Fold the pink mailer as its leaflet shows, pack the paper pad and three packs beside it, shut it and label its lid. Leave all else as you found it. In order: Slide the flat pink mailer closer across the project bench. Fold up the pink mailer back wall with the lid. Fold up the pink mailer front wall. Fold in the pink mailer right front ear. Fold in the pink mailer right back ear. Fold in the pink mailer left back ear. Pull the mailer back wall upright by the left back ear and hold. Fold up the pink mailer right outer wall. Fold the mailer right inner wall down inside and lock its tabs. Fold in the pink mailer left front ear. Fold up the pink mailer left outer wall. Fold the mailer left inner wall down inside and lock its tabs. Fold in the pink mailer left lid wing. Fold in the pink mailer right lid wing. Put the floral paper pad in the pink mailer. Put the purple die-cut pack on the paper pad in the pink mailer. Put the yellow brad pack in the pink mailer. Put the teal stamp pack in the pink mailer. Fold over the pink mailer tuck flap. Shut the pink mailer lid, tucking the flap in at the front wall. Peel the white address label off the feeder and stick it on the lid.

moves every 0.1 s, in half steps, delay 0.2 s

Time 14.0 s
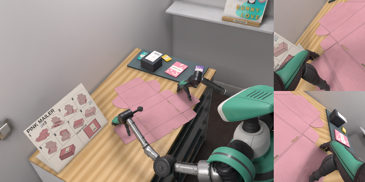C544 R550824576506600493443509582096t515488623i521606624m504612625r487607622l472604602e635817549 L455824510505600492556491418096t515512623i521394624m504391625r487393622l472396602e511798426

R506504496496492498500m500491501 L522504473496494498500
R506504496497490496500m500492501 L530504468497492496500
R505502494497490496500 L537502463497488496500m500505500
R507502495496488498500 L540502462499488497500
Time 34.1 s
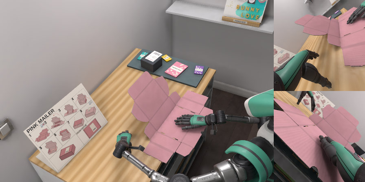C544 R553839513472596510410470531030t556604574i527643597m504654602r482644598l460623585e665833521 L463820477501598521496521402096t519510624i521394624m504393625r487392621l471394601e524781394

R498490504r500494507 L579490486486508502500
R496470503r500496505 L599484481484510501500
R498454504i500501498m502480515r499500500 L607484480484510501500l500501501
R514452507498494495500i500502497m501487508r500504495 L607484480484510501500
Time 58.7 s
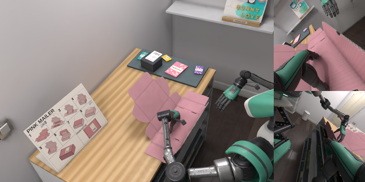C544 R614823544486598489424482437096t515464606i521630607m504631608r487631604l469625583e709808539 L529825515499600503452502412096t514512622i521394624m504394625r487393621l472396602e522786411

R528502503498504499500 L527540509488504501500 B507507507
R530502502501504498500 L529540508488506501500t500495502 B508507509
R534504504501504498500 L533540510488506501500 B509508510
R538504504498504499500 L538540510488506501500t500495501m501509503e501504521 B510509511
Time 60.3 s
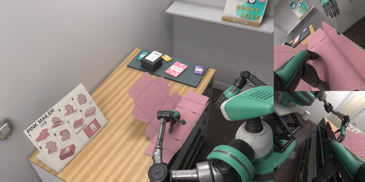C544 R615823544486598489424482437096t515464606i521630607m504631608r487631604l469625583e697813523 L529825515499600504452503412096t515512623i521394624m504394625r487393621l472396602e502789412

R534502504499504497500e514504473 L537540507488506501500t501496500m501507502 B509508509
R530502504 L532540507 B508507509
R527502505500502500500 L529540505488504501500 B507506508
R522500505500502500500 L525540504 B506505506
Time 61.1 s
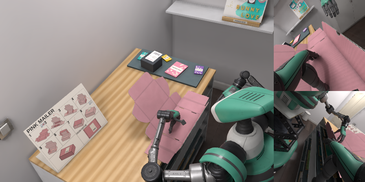C544 R614823544486598489424482437096t515464606i521630607m504631608r487631604l469625583e689817516 L529825515499600503452502412096t515512622i521394624m504393625r487393621l472396602e496788414

hold
hold
hold
L498502504500500500500t502496501
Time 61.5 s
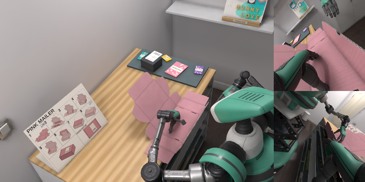C544 R614823544486598489424482437096t515464606i521630607m504631608r487631604l469625583e688817516 L529825515499600503452502412096t515512622i521394624m504394625r487393621l472396602e495788414

Lm502508504
Lm501506502
Lt500500501m499498500
Lt499503501m499497499
Lt499503500m499496498
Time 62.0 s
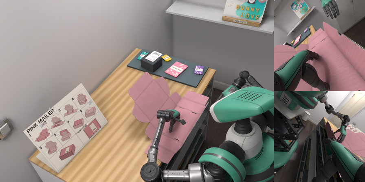C544 R614823544486598489424482437096t515464606i521630607m504631608r487631604l469625583e688817516 L529824516499600504452504412096t516509623i521394624m506399628r487393621l472396602e495789413

Lm499495498
R497500501504498496500e507486508 L498508499
R491496504512492486500e519454534 L498516499496500500500t499501499m499497499
R483492507520488479500e512440556 L497524496494500499500m499498500
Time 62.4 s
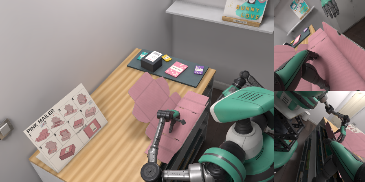C544 R614823544487599489424483437096t515464606i521630607m504631608r487631604l469625583e689816517 L529825516499600503452503412096t516511623i521394624m504395626r487393621l472396602e495789413

R479492507524486474500 L497532496491502500500t499502499m499498500
R469494513521488477500 L495536497491502500500m500498501
R445500533512492486500 L496538498
R426504550504494496500
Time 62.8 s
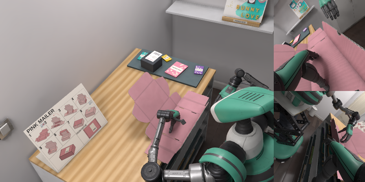C544 R611821546503600504429505430096t515464606i521630607m504631608r487631604l469625583e689803530 L529825516499600502451502413096t515511623i521394624m503393624r487393621l472396602e495789414

R413506557500494500500
R407506547499494502500 L496536496m500498502
R403504527499492502500 Lm500498503
R408502500499490502500e417344545
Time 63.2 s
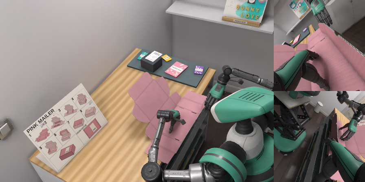C544 R596822556508599507434511426096t515464606i521630607m504631608r487631604l469625583e680780548 L529825516500600503452502412096t515512623i521394624m504394624r487393621l472396602e495789414

R420504468499486502500e421394527 Lt499503499
R434506444499482502500 Lt499504498
R446506434499484502500m499503498 Lt500505498m501497502
R457506443497488501500i501511493
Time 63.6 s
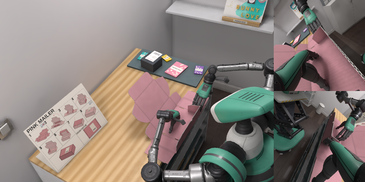C544 R579822554507599509442511420096t515464606i522621612m504628609r487631604l469625583e663754555 L529825516500600504452503413096t513514622i521394624m504396625r487393621l472396602e495789413

R477502470i502507495 L500538496486500502500m500495502
R501500507499502502500i501505497 Lt502503499m500495501
R528498546499508502500i501503498 Lt502502499
R544496572499514502500i501501500 Lt503501499
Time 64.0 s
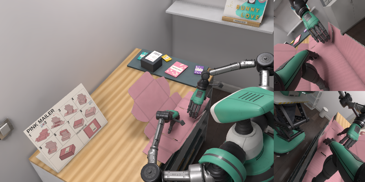C544 R571822544506599509447511416096t515464606i520631605m504631608r487631604l469625583e658750556 L528825515500600504452504412096t513515621i521394624m504394625r487393621l472396602e495789413

R542496582500520500500i501499501
R530494582500524500500t500504504i501493506m500495504r500495504l501496505
R515490581496526503500t500510509i500487511m500490509r500490509l503491510 Lm500495501
R504490581495530506500t500511509i500485511m500489510r500488510l502490511 Lt503501500
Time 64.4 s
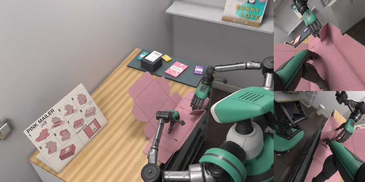C544 R580821558506599508437510423096t515464606i521633605m504630608r487631604l469625583e668759554 L528825515500600505452504412096t514516620i521394624m504394625r487393621l472396602e495789413

R496488579492532507500t500509507i499487509m500489509r500489508l501491509
R489488575493530505500t500506504m500488508
R474490570492526503500t500505503i500491506m500488507r500491505l500492506
R456494561490520497500t500504502i500495503m500493503r500495503l500496503 Lt503500500
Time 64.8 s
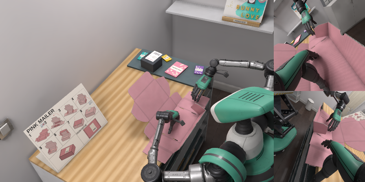C544 R581818576502600501419503441096t515477617i521615619m504615621r487616616l472612596e669760554 L528825515500600505452504412096t514517620i521394624m504394625r487393621l472396602e495789413

R435496552489514490500t500505503i500493504m500496502r500495503l500496503 Lm500494501
R420498547488510487500t500507504r500496503l500496502
R415498544488508487500t500504501i500494502m500497501e380496520 Lt502500500
R416498543488506487500t500499499i500499501m500499500r500498501l500499501e384520513
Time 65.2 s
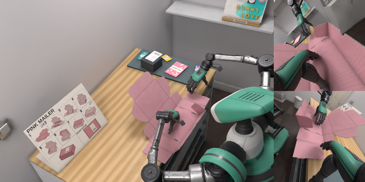C544 R571816586506600494413503450096t515482620i521608623m504607625r487610620l472607600e649750558 L528825515500600505452504412096t515517620i521394624m504394625r487393621l472396602e495789413

R420500543488506487500t500503501r500499500e376532507 Le503506517
R422502535490506488500t500503502e381544496
R429506507493506492500t500503502e414538492
R442512477496504494500e454518493
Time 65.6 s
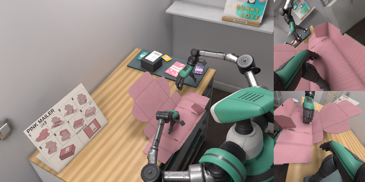C544 R555815594515598484411507454096t515486622i521606624m504606625r487607622l472605602e622757560 L528825515501600505452505412096t515517620i521394624m504394625r487393621l472396602e495790413

R455514452l500499500 L503536499t501501500
R472514441501498498500
R511506447502492496500
R542494456502486492500l501499501 Lt501500500m500494501
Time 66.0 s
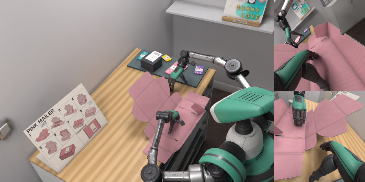C544 R543817587519596482411509456096t515488623i521606624m504606625r487607622l472604602e618758559 L528825515501600505452505412096t515517620i521394624m504394625r487393621l472396602e495790413

R547484465503478490500 Lt501499500
R535478466502472487500l500499501
R521476463501470489500i501499501l499501500 Lt501500500
R507476454498466495500
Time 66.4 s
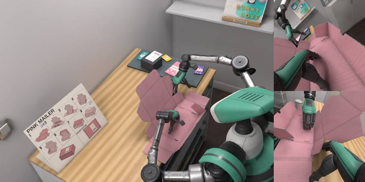C544 R550814577526596487418515445096t515488623i520606624m504606625r487607622l473603603e626753560 L528825515501600505452504412096t515517620i521394624m504392625r487393621l472396602e495790413

R490480439494464499500l500501499 Lm500498502
R476488427493464501500i503502500 Lm500497502
R461502426496468503500i504505499 Lm498497503
R455516435499474502500i505511497 Lm497499503
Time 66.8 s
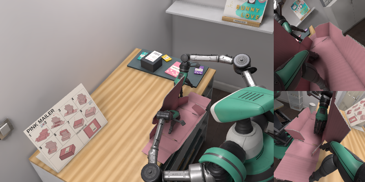C544 R552810568531595490431515429096t515488623i518599626m503606625r487607622l472602603e624751559 L530826515501600506451505413096t514520618i521394624m506391624r487393621l472395602e495790412

R456524444499480502500i505522494 Lm497503503
R464524452500484500500i506530492m502500500 Lm496505503l499501500
R475514465i507530490 Lt504493503m496508503l496500500
R486506470503494504500i508533489 Lt504491503m495507503l495498499
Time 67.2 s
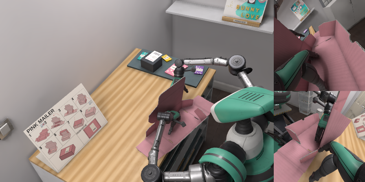C544 R544812559530595492441512420095t515488623i518588628m504606625r487607622l473601604e617753557 L530826515500600506451505413096t513523618i521394624m507385625r488393621l475397603e495790411

R501486476508496515500i509534487 Lm497508502
R512468477512498524500i510533486 L492526507t503492503m498510502l493496498
R514450476513498531500i510530486 L491504509t505491504m499511503l493496498
R515444474511498532500i511525487 L487486500483496498500t506482505i500503501m500512502r500505500l495517506
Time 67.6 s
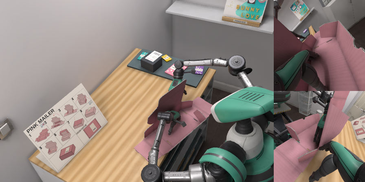C544 R544812557523597494440509421096t515488623i518600626m504606625r487607622l473601604e625751559 L530826514499600506451504413096t511521618i521394624m503387624r488393621l476399603e495790411

R517454480508498524500i509514491 L472484468487490498500t503479504i500509501m502514501r500510500l497519506
R515468483505500516500i503502498 L461484435494486499500t499481502i500511501m501511499r500512500e493480434
R514478478503500508500i496489507 L456488419496484498500t499485501i500512500m501510499r500513500e497480413
R509486469i495484508 L455488417498484499500t500489500i500511500m501511500r500513500e503484405
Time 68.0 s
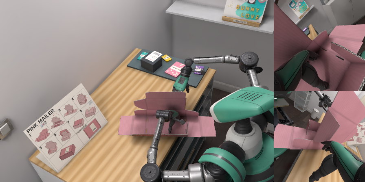C544 R547801553502600501438502421096t515488623i529624615m504606625r487607622l473601604e639749559 L524822508499600501456500410079t515497624i521404626m503403626r488403621l472417609e494787406

R498498452500502500500i494487506 L455492417499486497500t500493500i500511500m500512500r500512500e511486403
R483508436i496494503 L453492416501486498500t500499500i500510500m500511500r500505500
R475518420498504499500m499500500 L453492416500484500500t500499500i500504500m500505500r500505500
R474534419498504499500 L453492416500484500500t500499500m500501500r500503500
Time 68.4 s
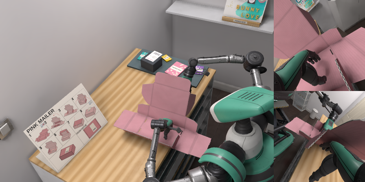C544 R547800545501600502437502422096t515488623i522605625m504606625r487607622l473601604e640747558 L515820492500600501465501406056t515487624i521416626m504416625r488417621l472418609e497783384

R480558443 L453492416501486498500t501482497i500508499m500504499
R488578467500502500500 L454492418501486498500t499500500i500501500m500501500
R492586485 L453492425501486498500t500504500i501500500
R496580496 L451492437499486497500t499510501i500497500
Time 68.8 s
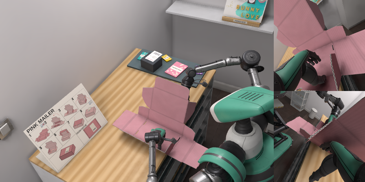C544 R541811530502600501436502423096t515488623i521606624m504606625r487607622l473602604e634747558 L504818471501600503477503403040t516477623i521424625m504422625r488420621l472418609e505778364

R496560500499500502500 L445494463495486493500i500499500
R496542503 L438496493493488487500t500502500
R497532505 L432498528490488484500
R502530505 L428498553488488480500t500499500e446524585
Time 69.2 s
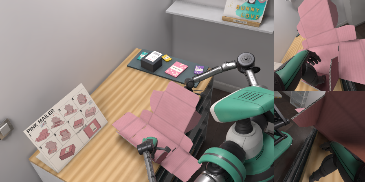C544 R540824529501600501436502424096t515488623i521606624m504606625r487607622l473602604e631751560 L494816463504600501487502401051t515486624i521421625m504421625r488420621l472418609e508776359

R504530506 L425500568486490479500t500499500
R503526504t500502501m499502500 L422502570486490479500
Rt500509502i500497501m499500501 L420502569486490479500
Rt500516504i500493502m499498502 L432500560488490483500
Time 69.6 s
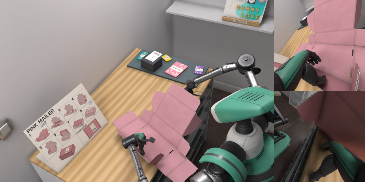C544 R540825530498600499436498424096t515488623i521606624m505607623r487607622l473602604e632753560 L479816473519598493494494400050t515486624i521421625m504421625r488420621l472418609e497780380

Rt500516504i500492503m499497503 L461500537494494490500
Rt500510503i500496502m499496503
Rt500505502i500499501
Rt500502501i500501500m498497503
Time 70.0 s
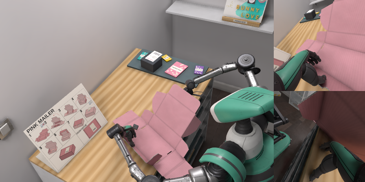C544 R540825530498600500436499424096t515492624i521602625m506608623r487607622l473602604e632753560 L469816483531594488499488401050t515486624i521421625m504421625r488420621l472418609e494781395

Rt500501500m499498502
Rt501501500i500502499
Rt501500500 L494504504
Rt500499500i500503499
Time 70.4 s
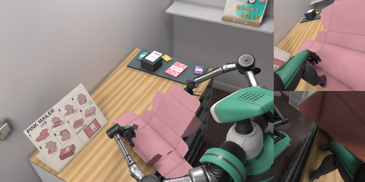C544 R540825530498600500436498424096t515491624i521602625m505607624r487607622l473602604e632753560 L469815483530595488499488401050t515485624i521421625m504421625r488420621l472418609e494781394

L496504504
hold
Lt499501500
Rt501499500m499499502
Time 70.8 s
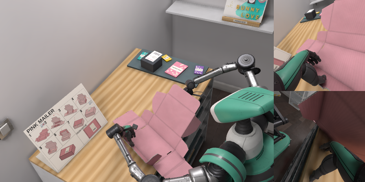C544 R540825530498600500436498424096t515490624i521603625m505607624r487607622l473602604e632753560 L469816483530595488499488401050t515485624i521421625m504421625r488420621l472418609e494781395

R501520503 L497488501
R501510503 L497464501
R501498503 L497448501
R499488502 L499444502500502500500
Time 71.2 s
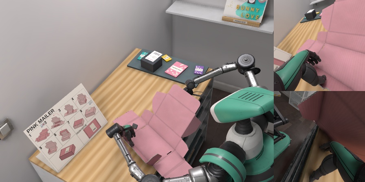C544 R540825530499600500436499423096t515489623i521603625m506607624r487607622l473602604e632753560 L468812483530595488499488401051t515486624i521421625m504421625r488420621l472418609e494780395

R508482515 L501454494504508502500t500495500i500505500m500505500r500505500l500505500
R525482539t500499500i500502499m499500500 L499472484508516502500
R537486555 L498486477512522504500i500502500m500501500e502494487
R528494539 L501496485508516502500t500501500i500501500m500501500r500501500l500501500
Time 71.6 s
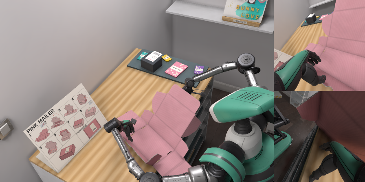C544 R542822534501600501436501424096t515489623i521603625m504606625r487607622l473602603e635752560 L468803482529595489493491401044t515483624i521424625m504424625r488424621l472422609e493778396

Lt501496500i500503500m500502500
L498502499t501485498i500509499m500505499
R498500499 Lt500499500i501500500m500501500
L500500500i500497500m500499500
